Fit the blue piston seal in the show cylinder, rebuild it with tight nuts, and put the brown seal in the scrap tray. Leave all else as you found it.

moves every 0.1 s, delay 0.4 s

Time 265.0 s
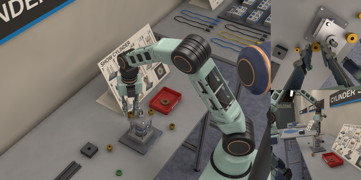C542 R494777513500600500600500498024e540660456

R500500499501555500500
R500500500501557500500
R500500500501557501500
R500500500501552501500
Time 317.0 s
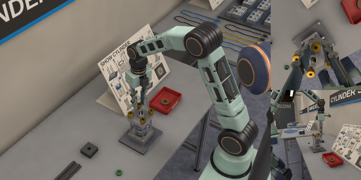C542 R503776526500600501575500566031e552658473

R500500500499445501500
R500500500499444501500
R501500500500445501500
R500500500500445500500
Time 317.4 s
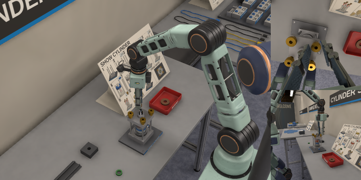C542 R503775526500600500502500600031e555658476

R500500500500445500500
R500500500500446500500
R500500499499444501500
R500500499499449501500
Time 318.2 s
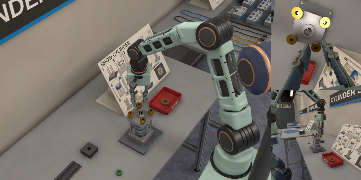C542 R503775526500600500400500492031e562659484

R500500500500524500500
R500500500500544500500
R500501500501553499500
R500501500501555499490
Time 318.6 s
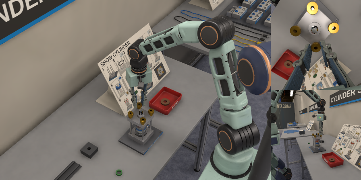C542 R503775526500600500407500464024e564659485

R500501500500555499500
R500501500500554500500
R500501500500554499500
R500501500500556499500
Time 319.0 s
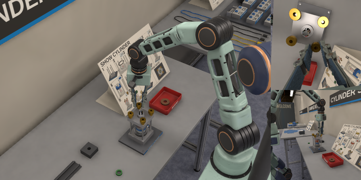C542 R503775526500600500402500519023e561658483

R501501500501555499500
R501501500501554500500
R501501500501554499500
R501501500500554499500
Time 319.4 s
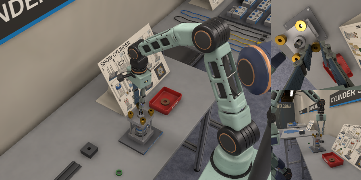C542 R503775526500600500448500585023e558658479

R501501500500555499500
R501501499501555500500
R500500499501555499500
R500500499501555499500
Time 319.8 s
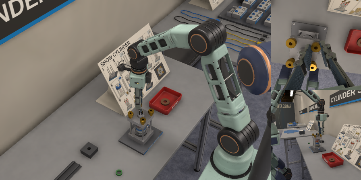C542 R503776527500600500537500593023e554658475

R500500499500554499500
R500500499500555500500
R500500499501554500500
R500500499501555499500
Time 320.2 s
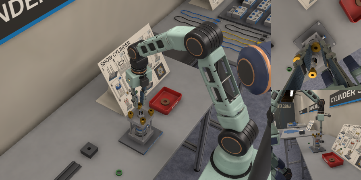C542 R503776527500600500594500534023e550658471

R500500499501555500500
R500500499501556500500
R500500499501555500500
R500500499501555500500
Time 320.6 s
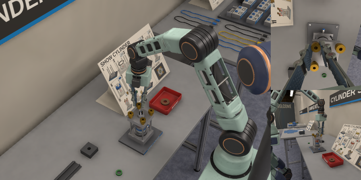C542 R503776527500600500589500455023e546659468

R499500500501555500500
R499500500501551500500
R499499500501533500500
hold
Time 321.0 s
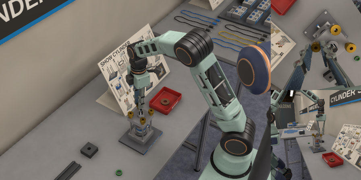C542 R503776526500600500536500407023e543660465

hold
R499499500501500500500
hold
hold
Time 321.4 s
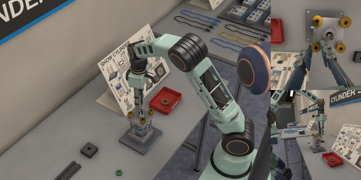C542 R503776526500600499468499405023e539661461

R499499500500499500510
R499499500500495500508
R500500500500476500500
R501501501500456500500
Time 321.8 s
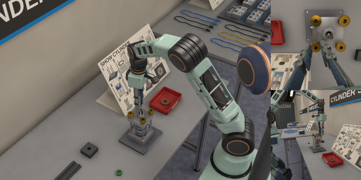C542 R503776526500600500466500406023e539661461

R501501500499447500500
R500500500499445500500
R500500500500446500500
R500500500499446500500
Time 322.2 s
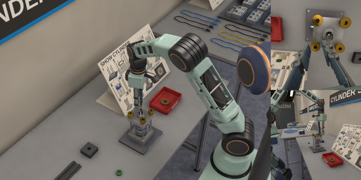C542 R503776526500600500482500402031e540661462

R500500500499446500500
R500500500499445500500
R501500500499445500500
R500500500499445500500
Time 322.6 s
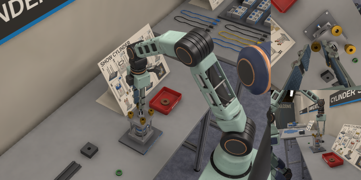C542 R503776526501600500559500419031e544659466

R500500500499446500500
R500500500499445500500
R500500500499445501500
R500500500499446501500
